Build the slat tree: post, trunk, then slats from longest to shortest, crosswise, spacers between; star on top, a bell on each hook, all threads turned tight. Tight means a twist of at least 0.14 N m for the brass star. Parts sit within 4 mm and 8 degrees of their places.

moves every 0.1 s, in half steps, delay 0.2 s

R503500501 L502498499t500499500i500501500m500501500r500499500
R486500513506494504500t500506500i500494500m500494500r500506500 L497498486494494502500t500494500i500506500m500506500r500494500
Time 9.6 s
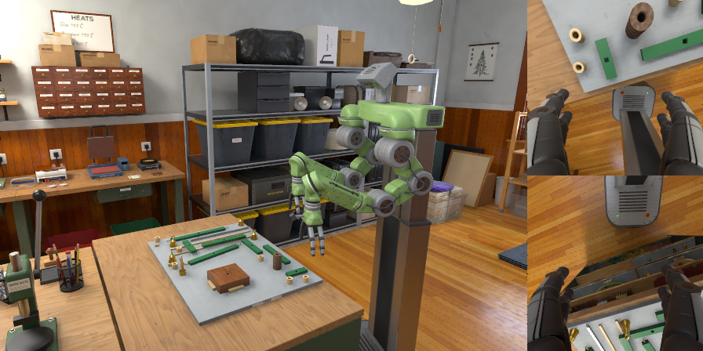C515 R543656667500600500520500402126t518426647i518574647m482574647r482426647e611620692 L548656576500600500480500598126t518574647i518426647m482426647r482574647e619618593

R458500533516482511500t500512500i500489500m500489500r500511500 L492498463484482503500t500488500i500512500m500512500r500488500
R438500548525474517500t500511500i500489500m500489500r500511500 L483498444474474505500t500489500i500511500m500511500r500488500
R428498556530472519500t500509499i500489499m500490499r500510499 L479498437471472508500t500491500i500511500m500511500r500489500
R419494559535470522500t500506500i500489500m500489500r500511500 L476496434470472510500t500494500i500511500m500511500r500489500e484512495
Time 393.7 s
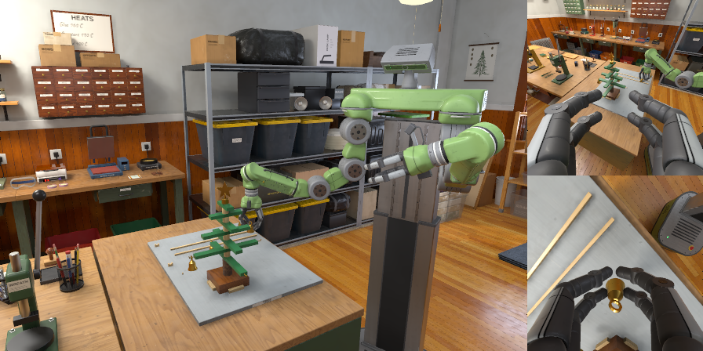C515 R487660630500600500597500475004t518489644i518509643m482519646r482481646e563615635 L575558483425539554558500581038t518527647i518473647m482473647r482527647e651564514

R539480398498522501500
R554480404496522501500
R565480411497520499500
R570480415497520499500
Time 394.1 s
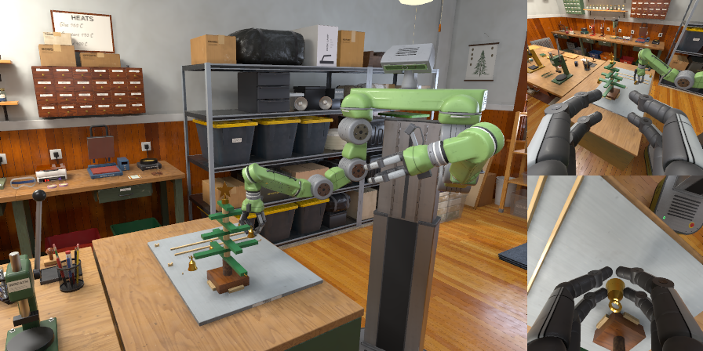C515 R492655605499600500591501458004t518489644i518509643m482519646r482481646e566611626 L576558483425539554558500581038t518527647i518473647m482473647r482527647e651564514

R569484417497520499500e531494479
R550492422497516499500e515498476
R526500432499512498500
R500508449499508498500
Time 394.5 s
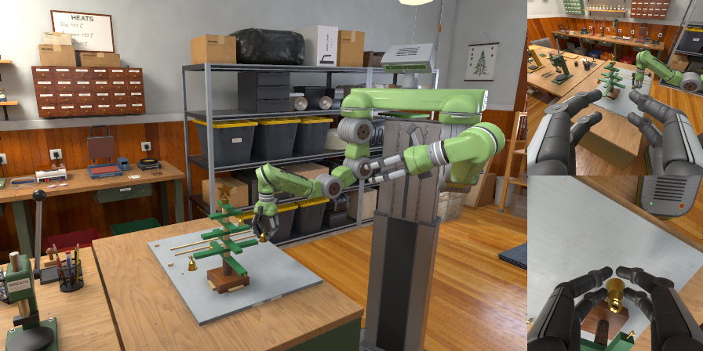C515 R505652588498600499585501447004t518489644i518509643m482519646r482481646e572610623 L576558483425539554558500581038t518527647i518473647m482473647r482527647e651564514

R481512468
R483508487
hold
R501498504
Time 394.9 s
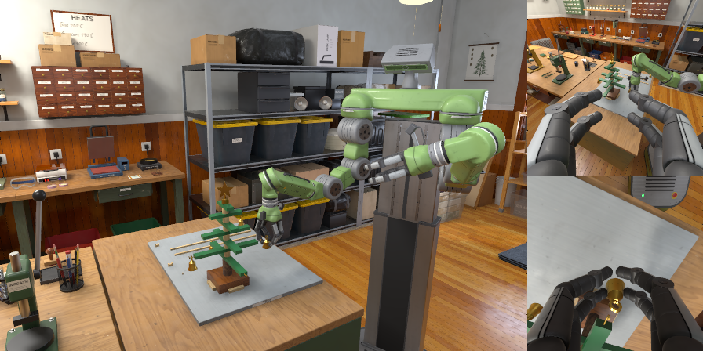C515 R506653576499600500581501441004t518489644i518509643m482519646r482481646e570609618 L576558483425539554558500581038t518527647i518473647m482473647r482527647e651564514

hold
hold
hold
hold
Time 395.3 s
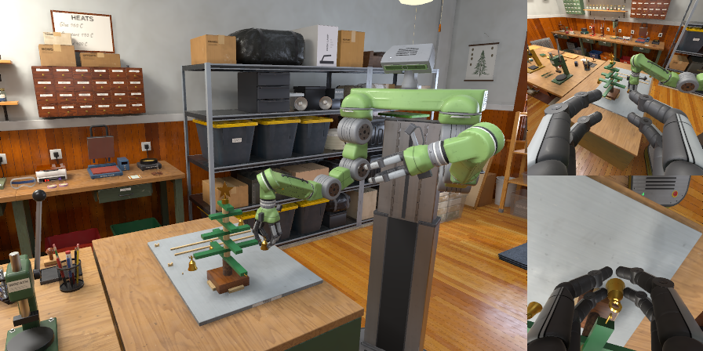C515 R505654576499600499581500441004t518489644i518509643m482519646r482481646e569609617 L576558483425539554558500581038t518527647i518473647m482473647r482527647e651564514

hold
hold
hold
hold
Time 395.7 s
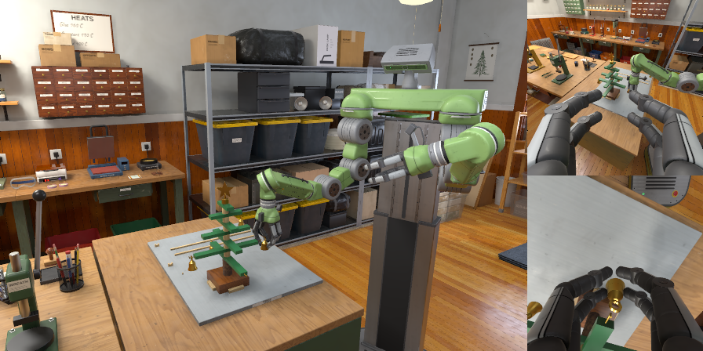C515 R505654576499600499581500442004t518489644i518509643m482519646r482481646e569609617 L576558483425539554558500581038t518527647i518473647m482473647r482527647e651564514

R495496497
R489494493500498500500
R484496491
R484502491
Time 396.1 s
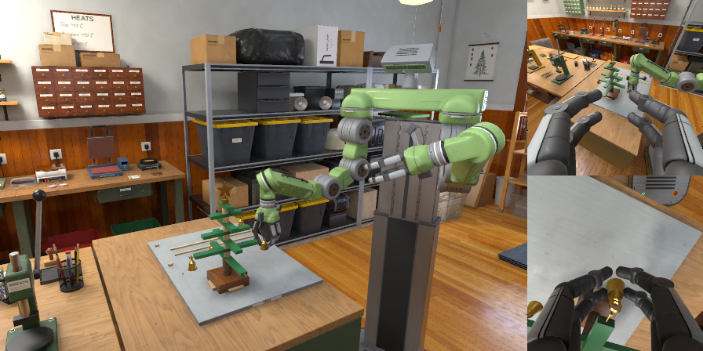C515 R504653575499600499581500442004t518489644i518509643m482519646r482481646e568609617 L576558483425539554558500581038t518527647i518473647m482473647r482527647e651564514

R487504494
R490502495
R490500497
R491498499
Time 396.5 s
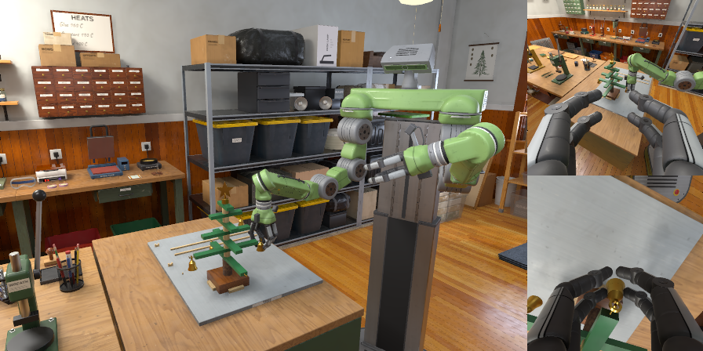C515 R501654573499600499582500442004t518489644i518509643m482519646r482481646e565608615 L576558483425539554558500581038t518527647i518473647m482473647r482527647e651564514

R493498504
R496500508500498500500
R498498507
R501498504
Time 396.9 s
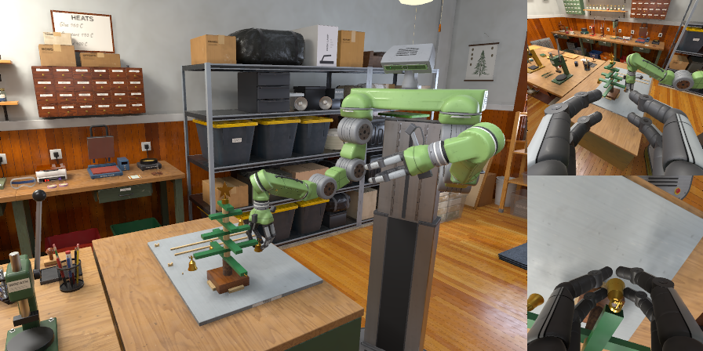C515 R499654573499600499582500443004t518489644i518509643m482519646r482481646e563607614 L576558483425539554558500581038t518527647i518473647m482473647r482527647e651564514

R504502499
R505504496
R504502499
hold
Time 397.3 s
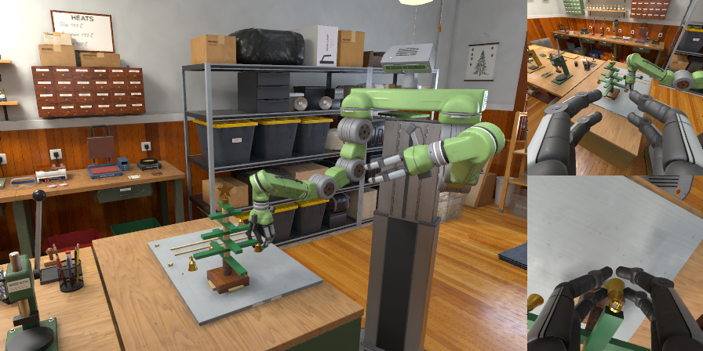C515 R499655573499600499582500443004t518489644i518509643m482519646r482481646e563607614 L576558483425539554558500581038t518527647i518473647m482473647r482527647e651564514

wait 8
Rt500499500
Rt500495501i500504502m500493498r500507498
Rt500489502i500512503m500501500r500499500
Rt500487503i500516504m500506501r500494501
Rm500507500r500493500
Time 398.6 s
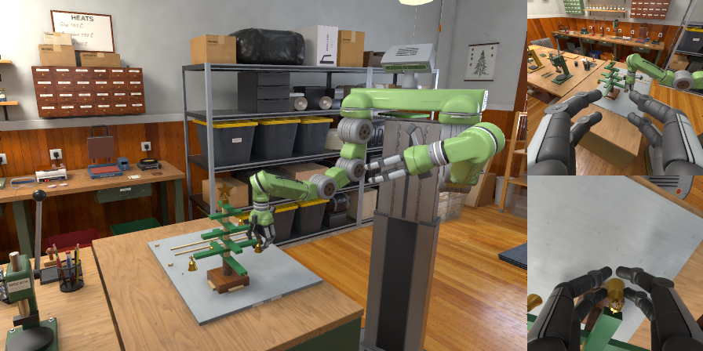C515 R499655573499600499582500443006t518488644i518509643m482519646r482481646e563607614 L576558483425539554558500581038t518527647i518473647m482473647r482527647e651564514

Ri500507501
Rm500502500r500498500
hold
hold
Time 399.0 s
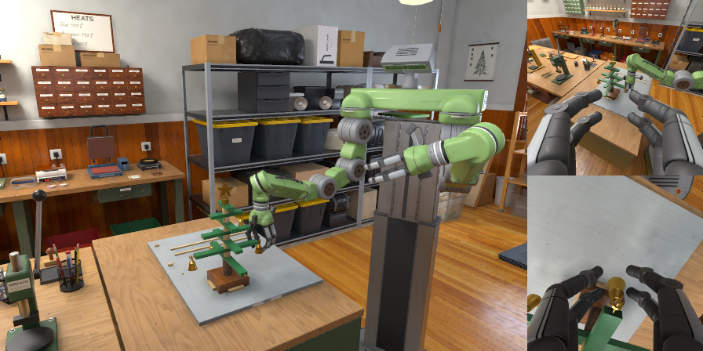C515 R499655573499600499582500443034t518475647i518525647m482526646r482474646e563607614 L576558483425539554558500581038t518527647i518473647m482473647r482527647e651564514

hold
R519494513t500497500i500503500m500502500r500498500
R537488523
R548474530r500498500
R549458532t500502500i500499500m500499500r500501500
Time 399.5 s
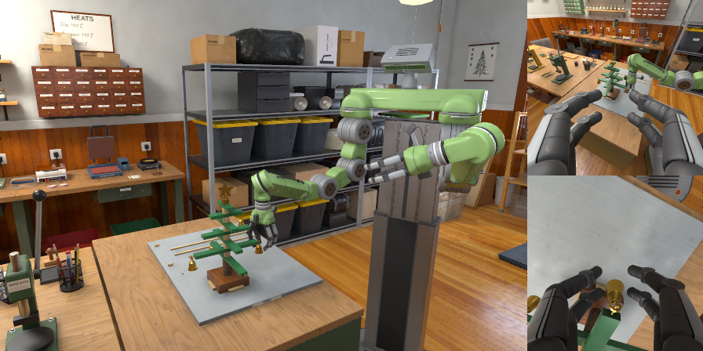C515 R502654575499600499582500443038t518473647i518527647m482527647r482473647e567608616 L575558483425539554558500581038t518527647i518473647m482473647r482527647e651564514

R527456537502502499500t500506499i500493499m500493499r500507499
R500464542501506497500t500502500i500498500m500498500r500502500
R465488558501512496500
R440512573501518497500
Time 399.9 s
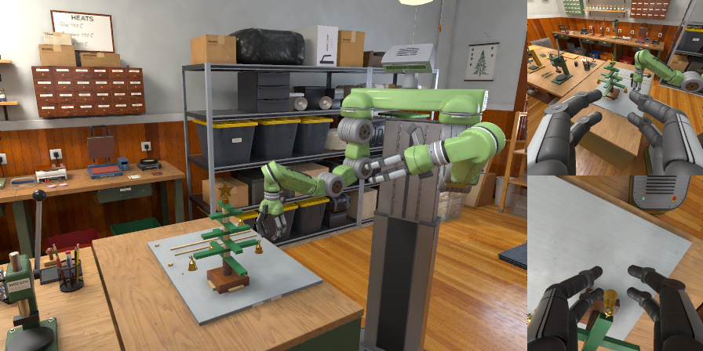C515 R508646583499600499581501441032t518476646i518524646m482523646r482477646e572606621 L576558483425539554558500581038t518527647i518473647m482473647r482527647e651564514

R431522583499520498500
R433522588499520498500m500501500
R439520595500520500500
R444518597501520502500
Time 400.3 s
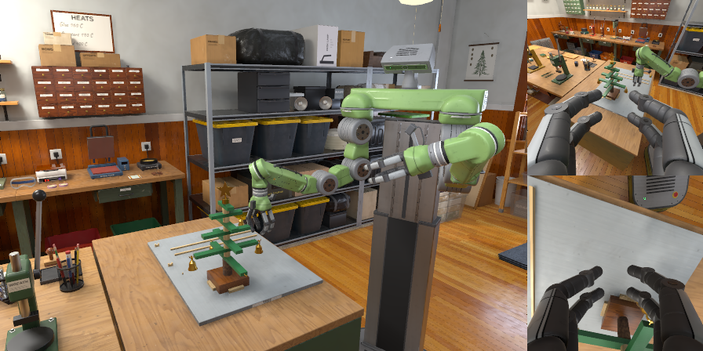C515 R494650599501600499572498431035t518475647i518525647m482525647r482475647e564606625 L575558483425539554558500581038t518527647i518473647m482473647r482527647e651564514

R449516600501518502500
R454516602501518502500
R457516605501518502500
R462516606501518502500
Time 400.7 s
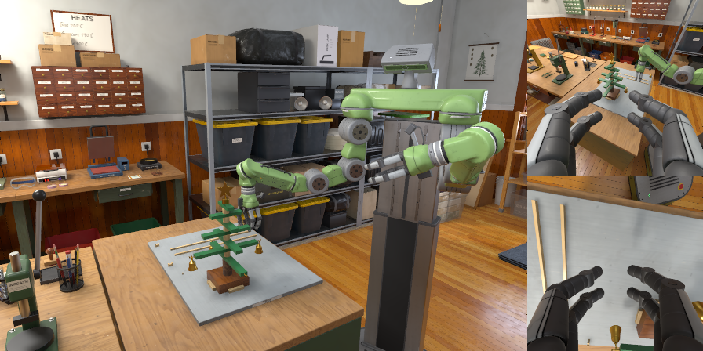C515 R483654620502600499562498421035t518475647i518525647m482525647r482475647e557606632 L576558483425539554558500581038t518527647i518473647m482473647r482527647e651564514

R469514608501518502500
R475512612501518502500
R481510612501516504500
R487510612503516503500
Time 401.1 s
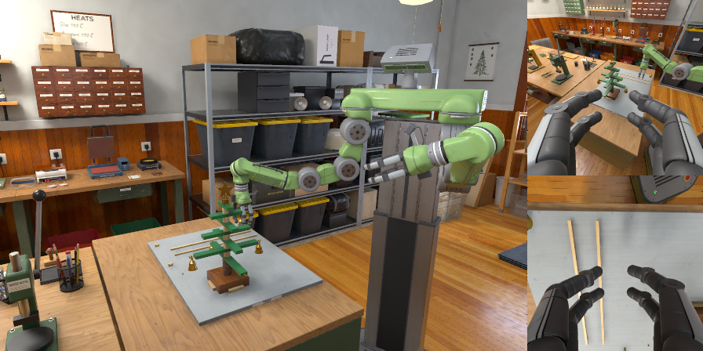C515 R476657640502600498552497415035t518475647i518525647m482525647r482475647e552606638 L575558483425539554558500581038t518527647i518473647m482473647r482527647e651564514

R494510612503516503500
R499508614503516503500
R504508613503516501500
R508508611503514501500
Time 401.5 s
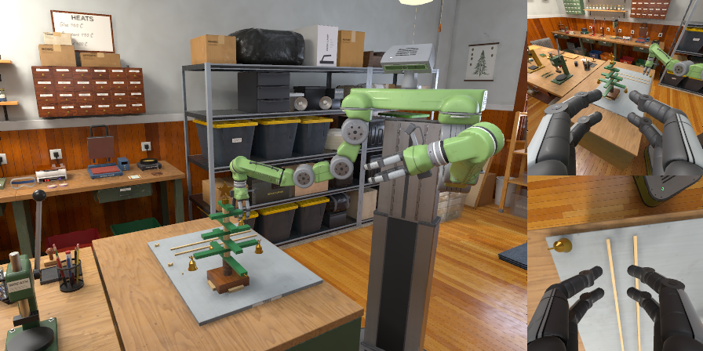C515 R473659664501600498542498409035t518475647i518525647m482525647r482475647e549605648 L576558483425539554558500581038t518527647i518473647m482473647r482527647e651564514

R509508607503514503500
R509512594503512503500
R509520563503508501500
R506528532503504501500
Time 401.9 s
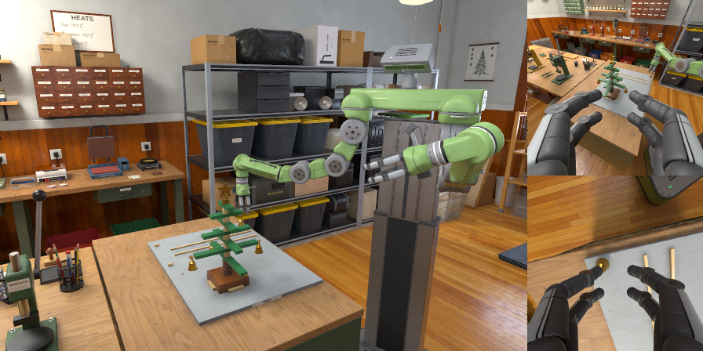C515 R475662689500600499531499405035t518475647i518525647m482525647r482475647e546602660 L575558483425539554558500581038t518527647i518473647m482473647r482527647e651564514

R503520509
hold
hold
hold
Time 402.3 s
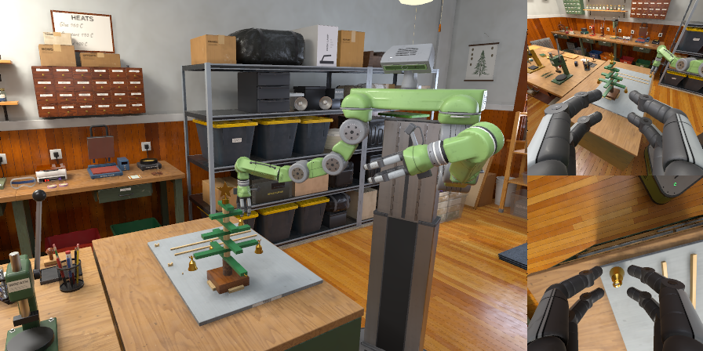C515 R475666694500600500529500404035t518475647i518525647m482525647r482475647e546603662 L575558483425539554558500581038t518527647i518473647m482473647r482527647e651564514

hold
hold
hold
hold
R504498499
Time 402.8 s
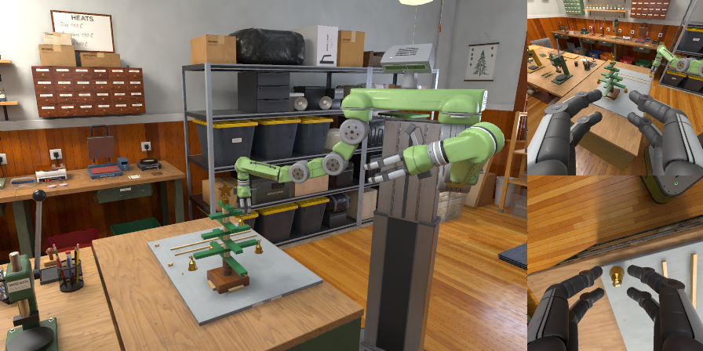C515 R475666693499600500529501404035t518475647i518525647m482525647r482475647e546603662 L575558483425539554558500581038t518527647i518473647m482473647r482527647e651564514

hold
hold
hold
R505516503500490500500
R507536502499482498500
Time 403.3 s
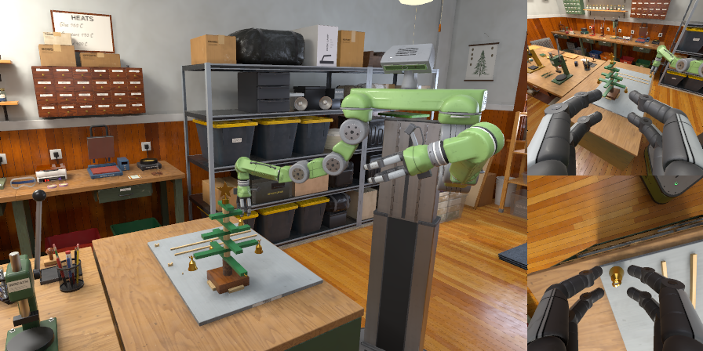C515 R475666693499600500529501404035t518475647i518525647m482525647r482475647e546603662 L576558483425539554558500581038t518527647i518473647m482473647r482527647e651564514

R506544500499484498500
R504540501500492500500
R502534499
R504528501
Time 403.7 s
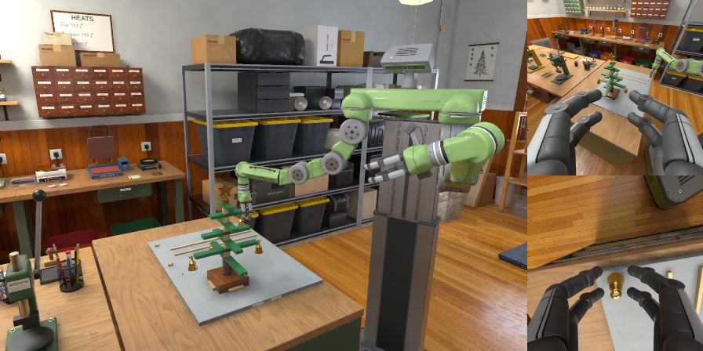C515 R476675693501600500539500408035t518475647i518525647m482525647r482475647e546605662 L575558483425539554558500581038t518527647i518473647m482473647r482527647e651564514

R504514501
hold
R502498499
R502498499t500504500i500497500m500497500r500503500
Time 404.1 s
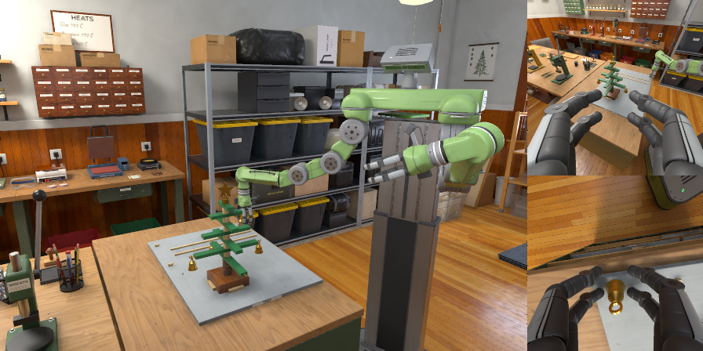C515 R476679693500600500539500408035t518475647i518525647m482525647r482475647e546606662 L576558483425539554558500581038t518527647i518473647m482473647r482527647e651564514

Rt500509500i500492500m500492500r500508500
Rt500511500i500488500m500488500r500512500
Rt500504499i500495499m500495499r500505499
Rt500504498i500493497m500491497r500509497
Rt500505496i500491495m500487494r500513494
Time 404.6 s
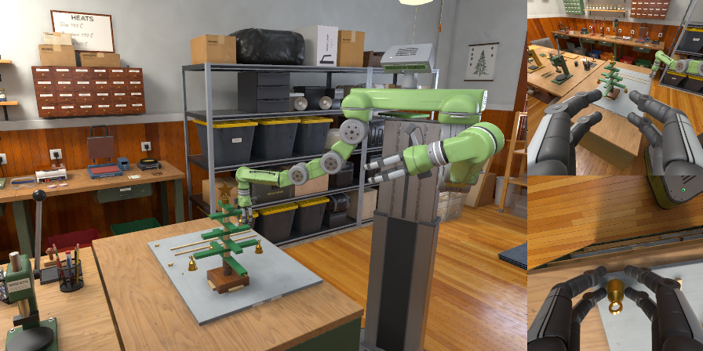C515 R476679693500600500539500408017t518484647i518517647m482521648r482480647e546606662 L575558483425539554558500581038t518527647i518473647m482473647r482527647e651564514

Rm500487495
Ri500495498
Rt500501500
hold
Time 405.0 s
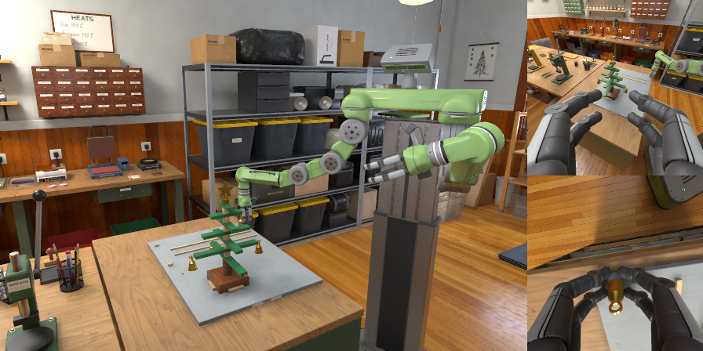C515 R476679693500600500539500408005t518489643i518509642m482520646r482481646e546606662 L575558483425539554558500581038t518527647i518473647m482473647r482527647e651564514

hold
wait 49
R503476501
R503450501
R505426503
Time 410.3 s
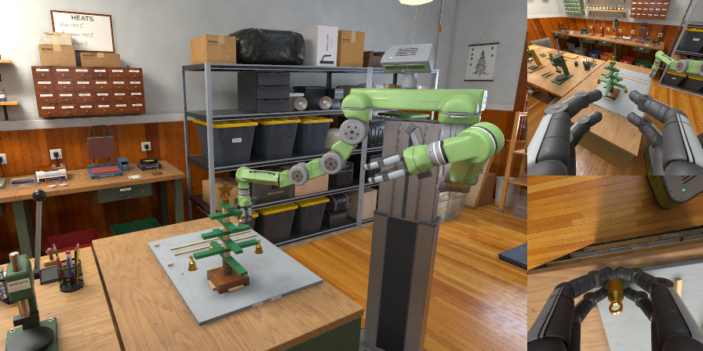C515 R476679693501600500539500408002t518490643i518508642m482520646r482481646e546606662 L575558483425539554558500581038t518527647i518473647m482473647r482527647e651564514

R508412504
R513398513
R518394521
R521392525
